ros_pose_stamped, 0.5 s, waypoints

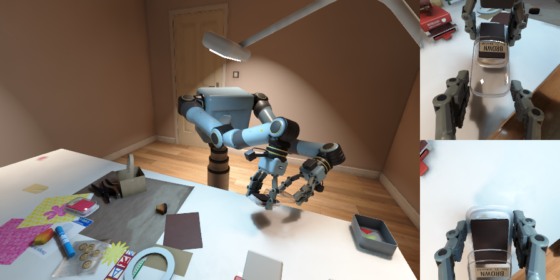R 715 -187 79, 12 -34 -93, -99 -7 -10, 63. L 711 -69 72, 10 -88 -46, -99 -6 -10, 58. Camera 1111 -517 448, -88 35 -33, 37 93 1
right_pose: {position: {x: 0.7152, y: -0.1875, z: 0.0791}, orientation: {x: 0.712, y: -0.678, z: 0.164, w: 0.085}}
right_gripper: {position: 0.0626}
left_pose: {position: {x: 0.7115, y: -0.0691, z: 0.0719}, orientation: {x: 0.602, y: -0.607, z: 0.407, w: 0.323}}
left_gripper: {position: 0.0585}

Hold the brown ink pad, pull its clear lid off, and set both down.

right_pose: {position: {x: 0.7087, y: -0.3145, z: 0.0772}, orientation: {x: 0.671, y: -0.728, z: 0.123, w: 0.069}}
right_gripper: {position: 0.0533}
left_pose: {position: {x: 0.7336, y: -0.0629, z: 0.0625}, orientation: {x: 0.773, y: -0.520, z: 0.302, w: 0.201}}
left_gripper: {position: 0.0490}
